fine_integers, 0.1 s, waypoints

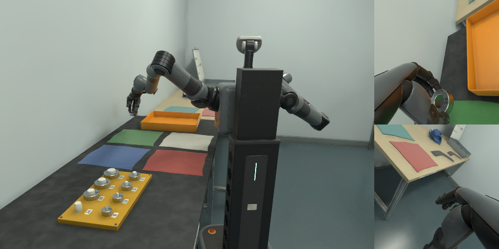R 503 -348 126, 0 0 -100, 100 0 0, 96, tips 17 -13 122, 29 106 123, 6 107 125, -18 107 121. L 365 591 121, -6 17 -98, -92 -38 -1, 40, tips 16 -13 124, 26 -70 125, 6 -69 124, -14 -43 56. Base. Camera -1296 453 523, 95 -11 -28, -11 -99 2
50323,-34793,12638,-22213,-22215,-6,9600,1685,-1271,12193,2906,10596,12349,560,10700,12461,-1797,10679,12108,36475,59127,12094,-25175,16832,2177,3981,1644,-1325,12368,2566,-7047,12467,560,-6864,12441,-1357,-4302,5642,0,0,0

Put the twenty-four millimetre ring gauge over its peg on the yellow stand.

50336,-34643,12615,-22220,-22211,2,9600,1682,-1267,12195,2905,10594,12350,560,10697,12462,-1797,10676,12109,36320,59296,12123,-25173,16832,2162,2550,1838,-3738,11963,2467,-6006,12223,560,-5825,12049,-1346,-4283,5636,5,0,2286
